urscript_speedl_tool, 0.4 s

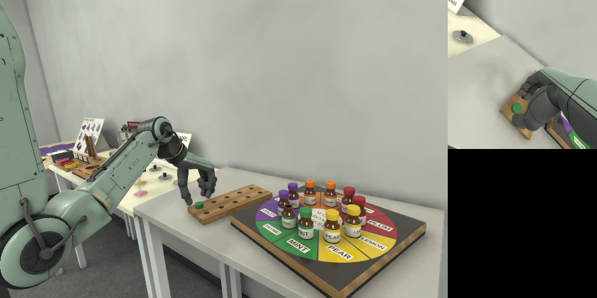R -111 325 719, 0 100 0, 69 0 72, 48, tips 19 23 149, 31 89 150, 8 90 150, -13 49 79. Base. Camera 384, -2 24 97, 100 8 0

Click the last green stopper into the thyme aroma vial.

speedl(in_tool([0.000, 0.000, 0.041, 0.00, 0.00, 0.00]), a=5)
rq_move(173)
set_thumb([0.000, 0.011, 0.000])
set_index([0.000, -0.014, 0.000])
set_middle([0.000, -0.012, 0.001])
set_ring([0.000, 0.000, 0.000])
set_base([0.000, 0.000, 0.000])
